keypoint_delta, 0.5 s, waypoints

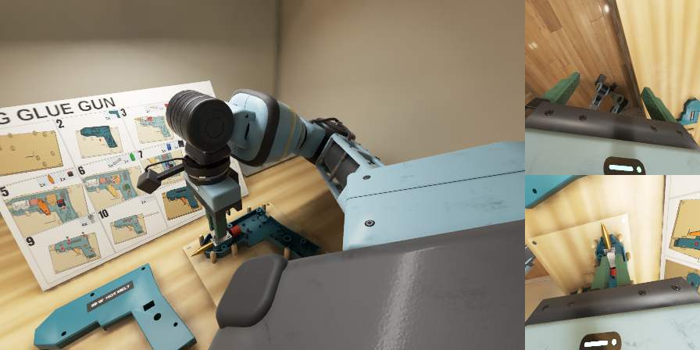R -84 310 288, 0 100 0, -62 0 78, 12. L -357 202 -229, 0 100 0, -8 0 100, 110. Base. Head -70 34. Camera 369, 0 55 83, 100 0 0

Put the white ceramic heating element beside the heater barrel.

R504504499497501503502501496 L500500500 B500500500
